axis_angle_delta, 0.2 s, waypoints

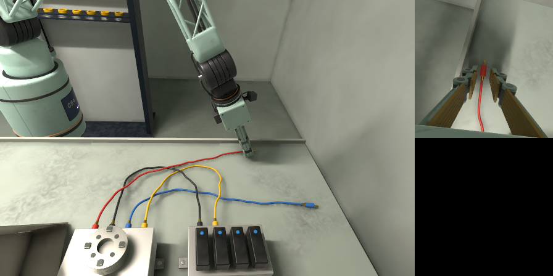R 897 -345 30, 41 4 -91, 11 -99 0, 30. Camera 683 -938 599, 8 75 -66, 100 -6 6

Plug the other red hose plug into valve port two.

position: 0.0 0.0 0.0; gripper: 0.0
